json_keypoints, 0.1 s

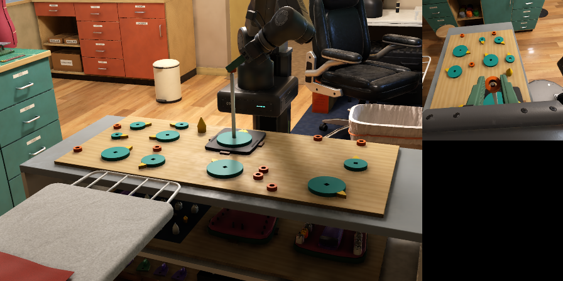R 503 78 274, 0 -79 -61, -100 0 0, 26. Base. Camera 1922 642 662, -84 -38 -38, -40 92 -5
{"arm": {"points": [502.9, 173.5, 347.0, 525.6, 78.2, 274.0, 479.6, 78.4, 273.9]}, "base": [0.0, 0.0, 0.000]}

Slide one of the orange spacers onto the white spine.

{"arm": {"points": [503.2, 173.0, 329.2, 512.9, 78.1, 255.7, 492.9, 78.2, 255.7]}}
